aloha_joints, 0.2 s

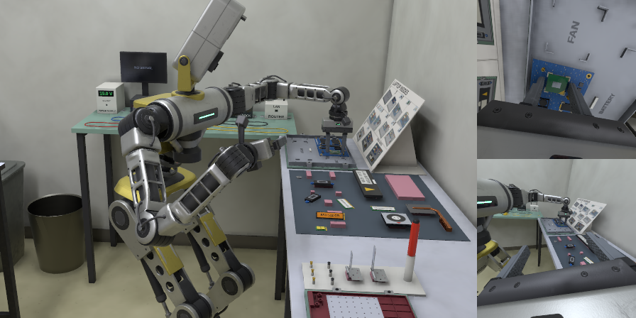R joints 34 24 -6 110 -62 88 -62, 367 -81 1010, -22 97 -8, 90 23 36, 110. L joints 97 101 -96 97 -92 91 -61, 302 556 827, 0 1 -100, -85 -53 -1, 47. Torso joints 282. Base. Camera 1055 -1197 1415, -54 78 -32, 82 57 2
[1.690, 1.756, -1.668, 1.702, -1.598, 1.592, -1.067, 0.42, 0.596, 0.426, -0.106, 1.925, -1.082, 1.541, -1.082, 1.00, 0.282, 0.000, 0.000, 0.000]

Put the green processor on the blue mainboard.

[1.691, 1.756, -1.665, 1.702, -1.599, 1.595, -1.067, 0.42, 0.597, 0.426, -0.106, 1.925, -1.082, 1.541, -1.082, 1.00, 0.282, 0.000, 0.000, 0.000]
